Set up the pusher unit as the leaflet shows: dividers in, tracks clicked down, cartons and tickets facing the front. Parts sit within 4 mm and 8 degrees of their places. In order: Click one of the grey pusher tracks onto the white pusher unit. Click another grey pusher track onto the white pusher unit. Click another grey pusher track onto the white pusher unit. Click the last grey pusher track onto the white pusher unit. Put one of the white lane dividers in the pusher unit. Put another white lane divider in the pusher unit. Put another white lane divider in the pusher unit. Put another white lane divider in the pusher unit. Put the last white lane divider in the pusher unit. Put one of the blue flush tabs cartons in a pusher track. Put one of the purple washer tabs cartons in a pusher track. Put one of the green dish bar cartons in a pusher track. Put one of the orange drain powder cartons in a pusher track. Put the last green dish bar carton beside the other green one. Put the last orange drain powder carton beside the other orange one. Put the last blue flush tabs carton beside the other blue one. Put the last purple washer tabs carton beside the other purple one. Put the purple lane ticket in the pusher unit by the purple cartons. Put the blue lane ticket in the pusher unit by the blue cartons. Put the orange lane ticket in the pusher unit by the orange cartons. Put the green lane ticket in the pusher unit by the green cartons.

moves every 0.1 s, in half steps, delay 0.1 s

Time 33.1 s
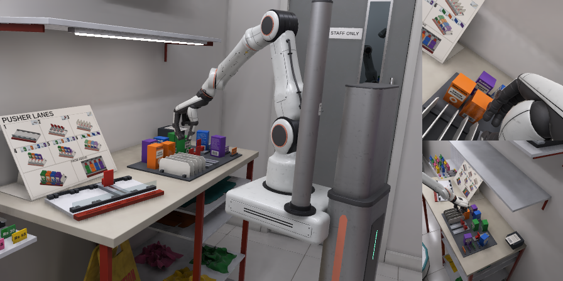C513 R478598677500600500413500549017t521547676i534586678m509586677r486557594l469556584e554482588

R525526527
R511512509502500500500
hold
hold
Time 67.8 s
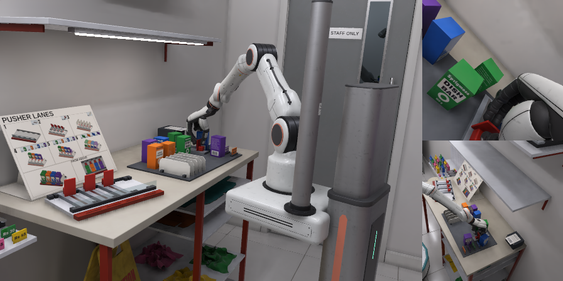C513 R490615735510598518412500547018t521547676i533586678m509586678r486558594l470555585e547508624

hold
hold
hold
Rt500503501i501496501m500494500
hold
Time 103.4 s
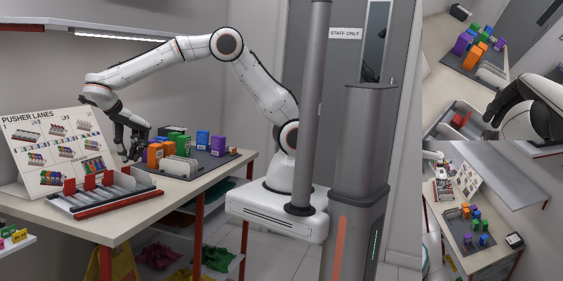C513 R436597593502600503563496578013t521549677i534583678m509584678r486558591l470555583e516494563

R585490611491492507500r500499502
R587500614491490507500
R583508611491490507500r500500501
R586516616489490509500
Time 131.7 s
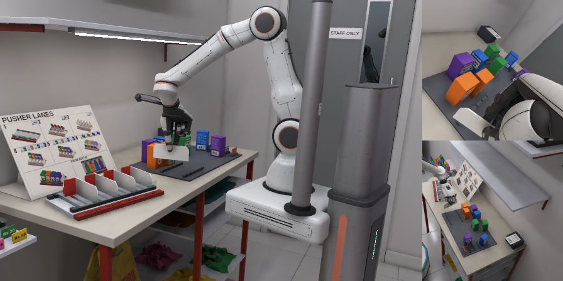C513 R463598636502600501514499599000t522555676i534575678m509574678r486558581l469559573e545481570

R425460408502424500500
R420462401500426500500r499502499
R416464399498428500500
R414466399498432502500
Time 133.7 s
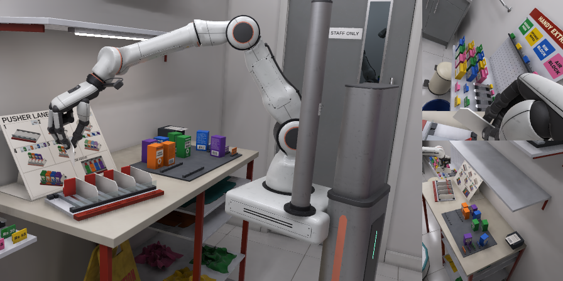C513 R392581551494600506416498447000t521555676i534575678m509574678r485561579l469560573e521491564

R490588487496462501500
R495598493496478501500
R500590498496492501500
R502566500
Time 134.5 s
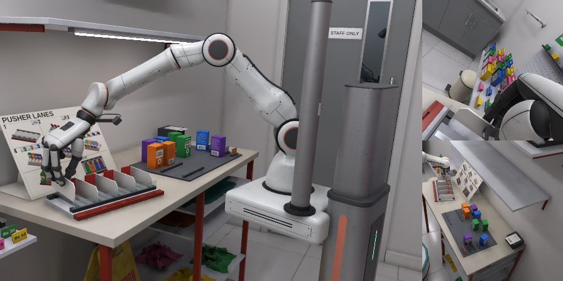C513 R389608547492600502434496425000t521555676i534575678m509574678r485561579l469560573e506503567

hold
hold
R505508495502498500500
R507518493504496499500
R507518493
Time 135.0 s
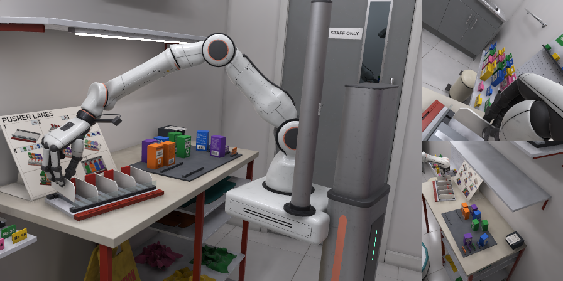C513 R389609547492600502435496424000t521555676i534575678m509574678r485561579l469560573e506503566

R504508499
R504500497500502500500
R505500495500504500500
R504506497
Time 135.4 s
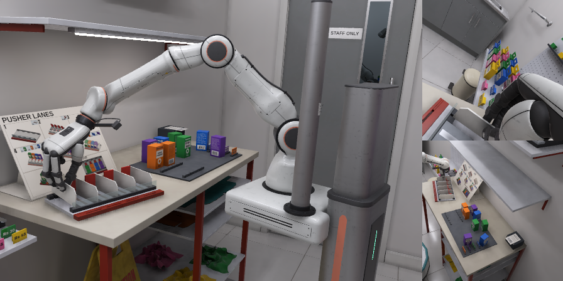C513 R390612546493600503435498424000t521555676i534575678m509574678r485561579l469560573e505504566

R506510501500500500500
R504508500500498500500
R502504498500496500500
R502500496500494500500
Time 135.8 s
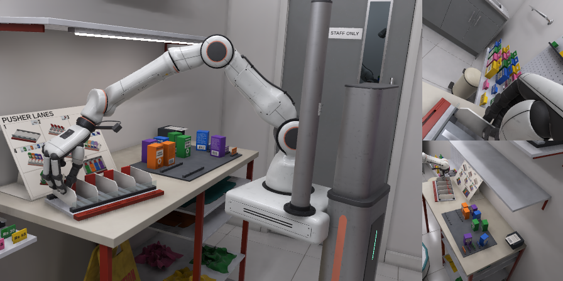C513 R390614545493600504435498424000t521555676i534575678m509574678r485561579l469560573e505504566

R502500496498492500500m500492496
R504500497
R506500499498502500500
R506500499496504498500
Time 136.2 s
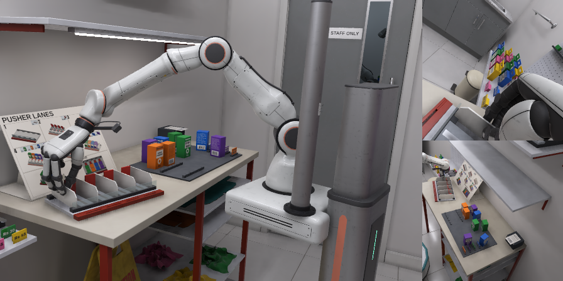C513 R390614544493600503438498421000t522555676i534575678m509574678r485561579l469560573e504505566

R504502502495504495500
R501504504495502493500
R500504504495502493500
R502502502497500496500
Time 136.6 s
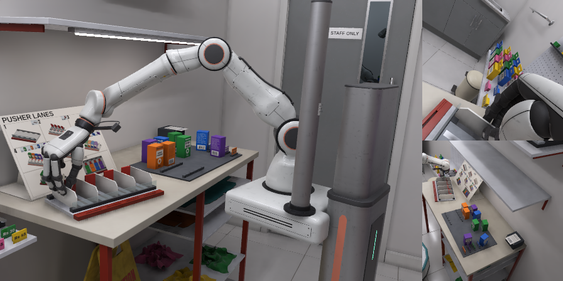C513 R390615545497600499436497423000t522555676i534575678m510574678r485561579l469560573e502507567

R502500502498500498500
hold
hold
Rt500508497i499496498m499496498
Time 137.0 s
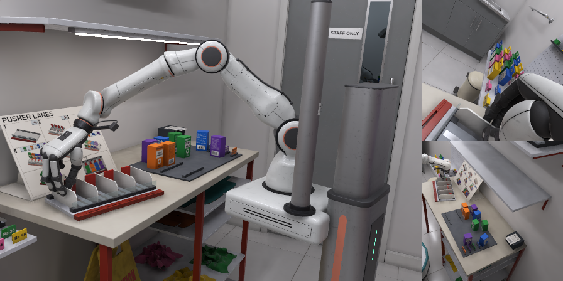C513 R390615545498600498436498423000t522555676i534575678m510574678r485561579l469560573e502508567

R504500499t501500500i500500501m500499500
R504498499t500499500i500501500m500501500
Rt500499500i500502500m500502500
R502496500t500499499i500502499m500502499
R502492500t500498500i500503500m500503500
R502482500t500491500i500510500m500511500r500498505l501497503
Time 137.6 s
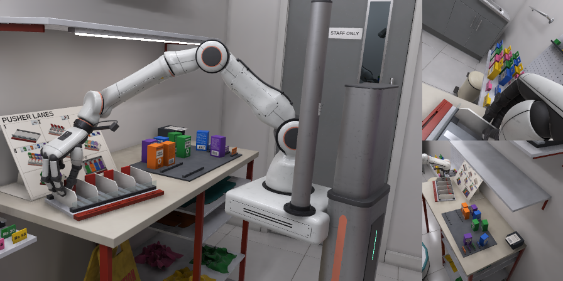C513 R390615545498600498436498423002t521553676i534577678m510576678r485561579l469560573e502508567

R504470500t500486501i500515500m500516500l500498504
R502454500t500482501i500518500m500519500r500497510l501497508
R504446502t500481500i500519500m500518500l500499505
R508448515t500481500i500518500m499518500r500500505
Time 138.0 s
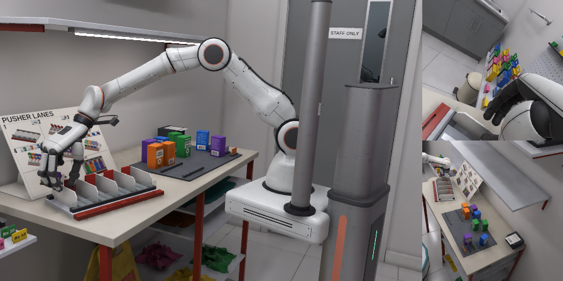C513 R390608545498600498436497424036t521537677i534594678m510595678r486558587l469556579e504505567

R516456536t500484500i500516500m499516500r500500503l501500502
R529468572500506500500t500491500r500500503l501500502
R541472604500514500500t500497500r500500503l501500502
R550478619498520500500r500500502l501500502
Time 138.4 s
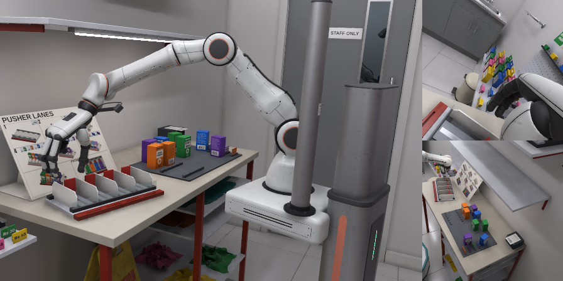C513 R393601553498600499434498425071t521520677i534612678m509612678r486558591l469556582e508501570

R551484623500524498500l501500502
R551490627500528498500r500499501
R551492625500528498500
R551492627502530496500l500499501
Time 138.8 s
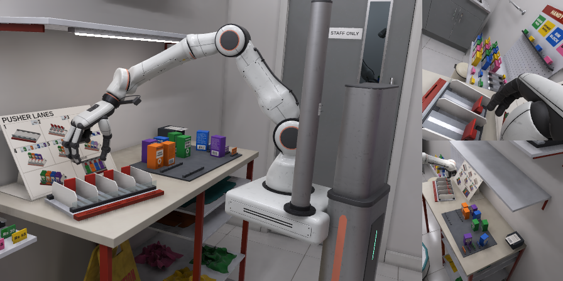C513 R403597580497600498422496438072t521520677i534613678m509614678r486557594l470556584e518495577

R551492627502530496500
R552492629502532498500
R553496625502534498500
R553496627502534498500
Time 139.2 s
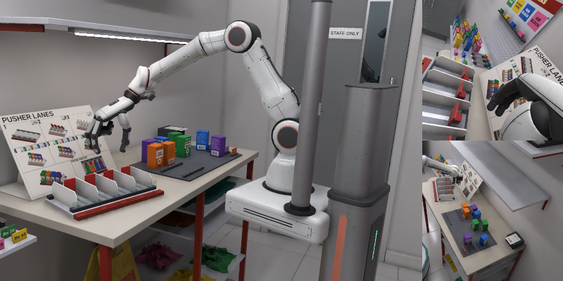C513 R414596611498600498408497460072t521520677i534613678m509614678r486557594l469555585e528491585

R550494629502534498500
R551496627502536498500
R552496629502536498500
R550498629502536498500
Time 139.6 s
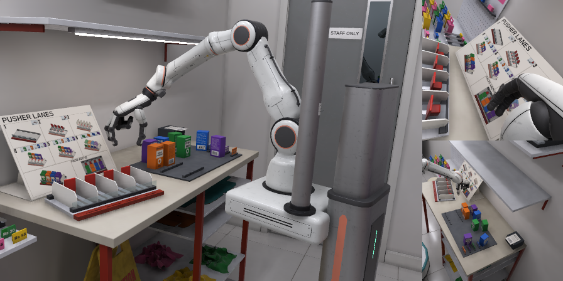C513 R423595635498600499402498482072t521520677i534613678m509614678r486557594l469555585e531491590

R549498625502536498500
R551498625502536498500
R551498627502536498500
R550502629500538498500
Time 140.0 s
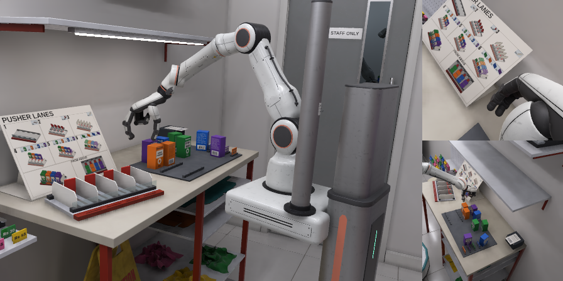C513 R433595663499600499400499509072t521520677i534613678m509614678r486557594l469555585e534492597

R551504627502538498500
R546504615502534498500
R540504600502528500500
R529506574504518500500
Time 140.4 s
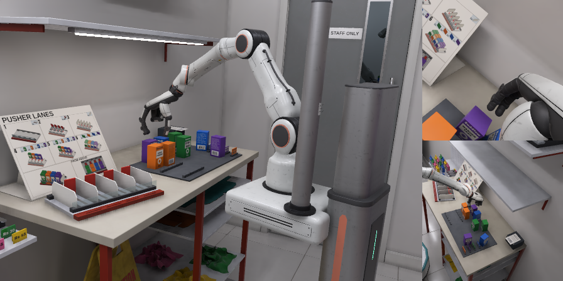C513 R444596689500600497406500535072t521520677i534613678m509614678r486557594l469555585e535497606

R517506544504508499500
R508504519
R501500504502502500500
hold
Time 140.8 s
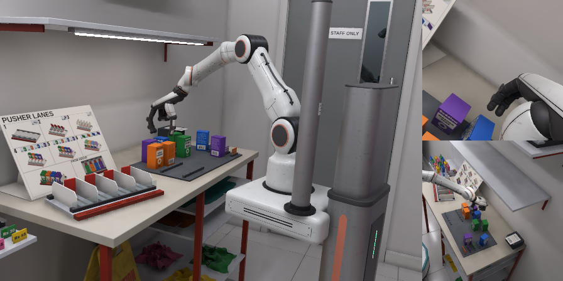C513 R448597701500600498410501543072t521520677i534613678m509614678r486557594l469555585e535501611

R500498498
hold
hold
R500498496
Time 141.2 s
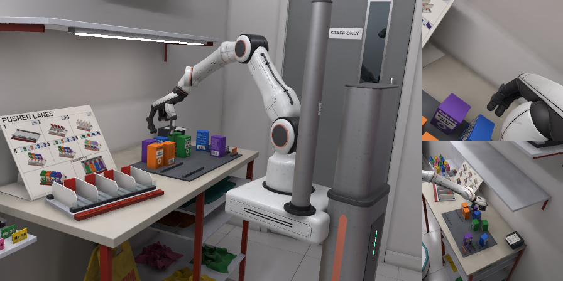C513 R448597701499600499410500544072t521520677i534613678m509614678r486557594l469555585e535501611

R499498496
hold
hold
hold
R502512498502498498500
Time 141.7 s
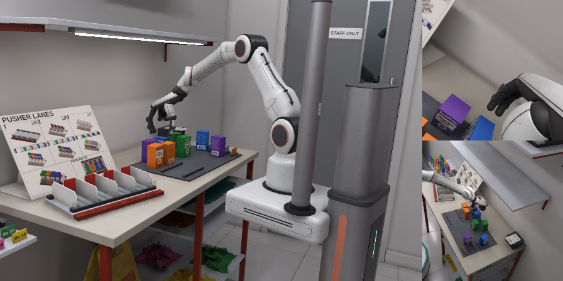C513 R447597701500600499410500544072t521520677i534613678m509614678r486557594l469555585e535501611

R502526498
R500538498
R500540498
R502532498
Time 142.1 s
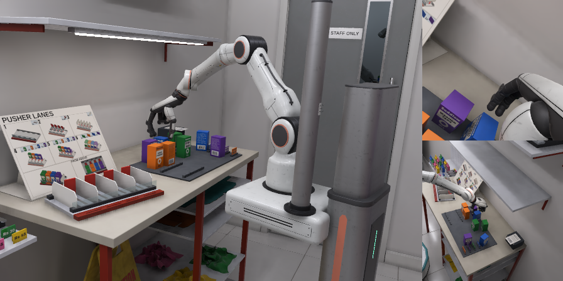C513 R447602701500600500410501543072t521520677i534613678m509614678r486557594l469555585e534502612

R502520500
hold
hold
hold
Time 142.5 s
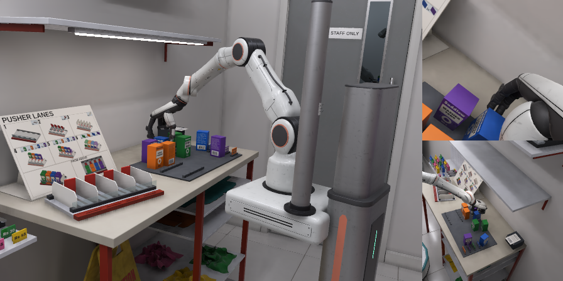C513 R447608701500600500410501543072t521520677i534613678m509614678r486557594l469555585e533503613

hold
Rt500503500i500497500m500497500
Rt500505500i500495500m500495500
Rt500505500
Rt500504500i500495500m500495500
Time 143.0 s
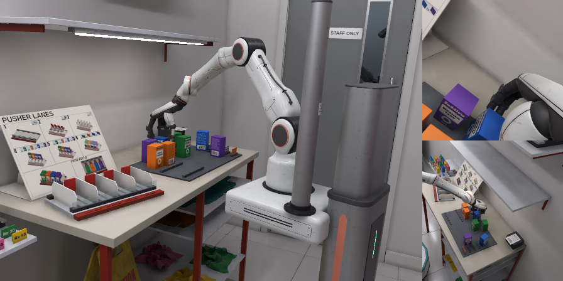C513 R447608701500600500410500543066t521523677i534609678m509610678r486557594l469555585e533503613

Rt500504500i500495500m500495500
Rt500504500i500495500
Rt500504500i500495500m500495500
Rt500499500i500501500m500495500
Rt500501500i500499500m501500500
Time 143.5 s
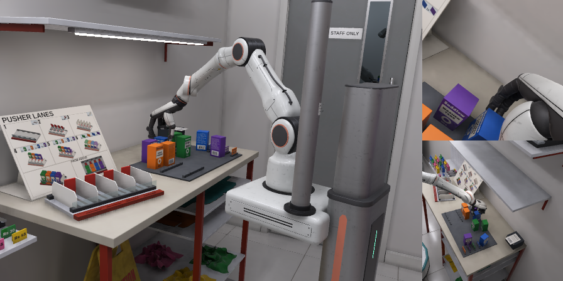C513 R447608701500600500410500543056t521527677i534604678m509605678r486557594l469555585e533503613

Rt500505499i499498499m500500499r500501498l501501498
Rt500510499i499495500m500498499r500500496l501501496
Rt501511498i499496499m500496499r500500496
R502496498i500495499m500495499r500500496l501501496
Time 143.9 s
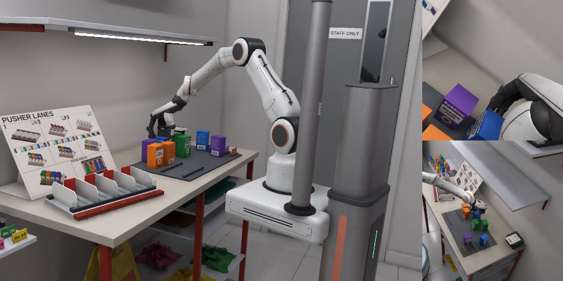C513 R447608701500600500410500543055t521528676i533603678m509604677r486557592l470556583e533503613

R500486498t501510499i500494499r500500496l501501496
R500472498r500500496
R500454498r500501496l500501497
R502440498r500501496l500501497
